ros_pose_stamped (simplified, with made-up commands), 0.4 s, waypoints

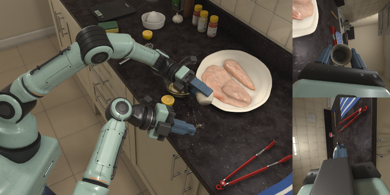R 532 226 1041, 89 26 -38, -25 -42 -87, 1. L 564 397 1028, 88 -45 -17, -3 -40 91, 59. Camera 551 -339 1722, -19 68 -70, 96 26 0
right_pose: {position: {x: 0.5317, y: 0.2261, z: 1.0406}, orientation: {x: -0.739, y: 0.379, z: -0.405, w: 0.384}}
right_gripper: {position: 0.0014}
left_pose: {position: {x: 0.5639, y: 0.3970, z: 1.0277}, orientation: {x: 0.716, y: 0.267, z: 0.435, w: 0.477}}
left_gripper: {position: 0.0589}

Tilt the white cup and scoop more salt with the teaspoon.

right_pose: {position: {x: 0.5316, y: 0.2259, z: 1.0407}, orientation: {x: -0.738, y: 0.379, z: -0.405, w: 0.384}}
right_gripper: {position: 0.0001}
left_pose: {position: {x: 0.5650, y: 0.3945, z: 1.0164}, orientation: {x: 0.816, y: 0.185, z: 0.423, w: 0.349}}
left_gripper: {position: 0.0478}
